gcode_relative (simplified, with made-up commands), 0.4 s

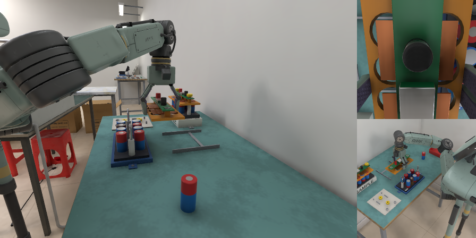R 672 -3 129, -1 0 -100, -100 0 1, 99. Camera 550 -599 284, 29 91 -29, 96 -29 2

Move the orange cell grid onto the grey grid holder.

G91 G1 X67.6 Y-0.1 Z-48.4 A0.0 B0.0 C0.0 S92.8
